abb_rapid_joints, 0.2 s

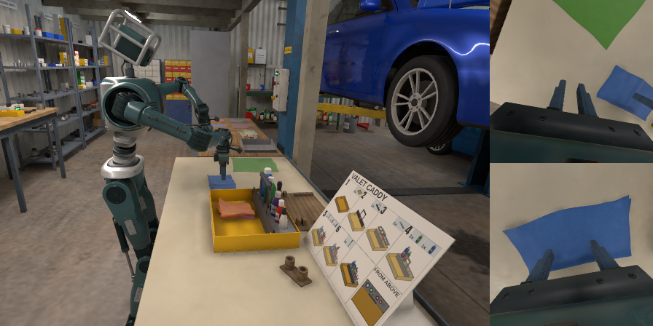R joints 69 20 -90 89 70 -83 70, 447 -47 56, 0 -1 -100, 1 -100 1, 70. L joints 106 56 -123 126 -106 64 -89, 395 223 140, 19 0 -98, 29 -95 6, 22. Torso joints 492. Base. Camera 306 -1448 588, 17 93 -31, 99 -16 4
T_ROB_R: MoveAbsJ [68.9,20.3,-90.0,89.1,70.0,-82.8,69.8], vmax, fine, tool0;
T_ROB_R: g_MoveTo 70.4;
T_ROB_L: MoveAbsJ [105.6,55.6,-123.5,126.0,-106.4,64.4,-89.3], vmax, fine, tool0;
T_ROB_L: g_MoveTo 22.3;
Set_torso [491.9];
Set_base [0.0,0.0,0.0];

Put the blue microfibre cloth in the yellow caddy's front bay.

T_ROB_R: MoveAbsJ [67.4,19.7,-90.6,87.3,68.7,-81.2,69.1], vmax, fine, tool0;
Set_base [0.0,0.2,0.0];
